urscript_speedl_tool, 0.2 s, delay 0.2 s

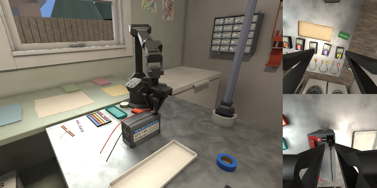R 43 268 526, 1 100 2, 64 1 -76, 22. L 489 92 11, 1 100 7, 73 5 -68, 66. Camera 387, -1 36 93, 100 2 0

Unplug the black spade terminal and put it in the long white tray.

speedl(in_tool([0.000, 0.003, 0.022, 0.00, 0.00, 0.00]), a=5) # right
rq_move(171) # right
speedl(in_tool([0.000, 0.000, 0.000, 0.00, 0.00, 0.00]), a=5) # left
rq_move(0) # left
